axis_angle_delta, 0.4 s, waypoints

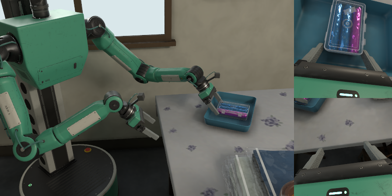R 611 101 808, 50 54 -67, 74 -68 1, 110. L 682 522 746, 62 19 -76, 30 -95 0, 105. Camera 1253 -624 1470, -60 65 -47, 74 67 -3

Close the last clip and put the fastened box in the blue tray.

right position: 0.0 0.0 0.0
left position: 0.0 0.0 0.6; rotation: -0.71 0.71 0.04 0.4
